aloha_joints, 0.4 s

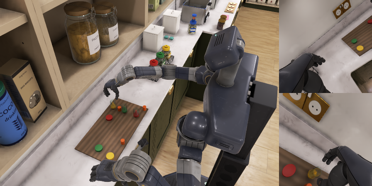R joints 12 69 -63 77 31 -89 54, 610 -38 122, 0 0 -100, 100 -7 0, 45, tips 15 17 125, 24 77 126, 7 77 125, -10 40 66, -22 39 60. L joints 103 71 -39 110 88 -107 -2, 299 458 259, 0 0 -100, -100 0 0, 96, tips 15 12 123, 21 -106 124, 4 -106 125, -13 -107 122, -28 -104 102. Torso joints 627. Base. Camera 37 760 1047, 32 -66 -68, -90 -44 0
[1.797, 1.241, -0.676, 1.927, 1.536, -1.862, -0.044, 1.00, 0.015, 0.012, 0.123, 0.021, -0.106, 0.124, 0.004, -0.106, 0.125, -0.013, -0.107, 0.122, -0.028, -0.104, 0.102, 0.208, 1.206, -1.097, 1.342, 0.536, -1.546, 0.941, 0.47, 0.015, 0.017, 0.125, 0.024, 0.077, 0.126, 0.007, 0.077, 0.125, -0.010, 0.040, 0.066, -0.022, 0.039, 0.060, 0.627, 0.000, 0.000, 0.000]

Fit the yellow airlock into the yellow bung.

[1.797, 1.241, -0.677, 1.926, 1.535, -1.861, -0.044, 1.00, 0.015, 0.012, 0.123, 0.021, -0.106, 0.124, 0.004, -0.106, 0.125, -0.013, -0.107, 0.122, -0.028, -0.104, 0.102, 0.215, 1.164, -1.116, 1.340, 0.505, -1.510, 0.948, 0.47, 0.015, 0.017, 0.125, 0.024, 0.077, 0.125, 0.006, 0.077, 0.126, -0.010, 0.041, 0.065, -0.021, 0.039, 0.060, 0.627, 0.000, 0.000, 0.000]
